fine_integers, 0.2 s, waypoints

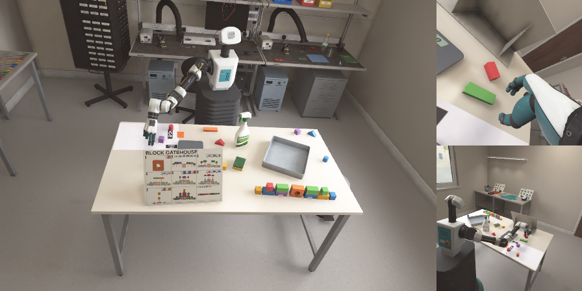R 585 -621 110, 0 -18 -98, 98 -20 4, 51, tips 15 14 124, 24 80 126, 6 80 125, -10 40 66, -21 39 60. Base. Camera 2004 -726 1256, -72 28 -63, 28 95 10
58481,-62129,10955,23266,18885,-1716,5124,1479,1369,12433,2360,8008,12567,615,7978,12543,-994,4036,6589,-2149,3889,5996,0,0,0

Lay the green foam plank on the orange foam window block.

60827,-59633,7424,22084,20423,-1818,5148,1475,1394,12431,2357,8073,12580,618,7982,12539,-999,4045,6568,-2128,3886,6005,-14,-15,-4
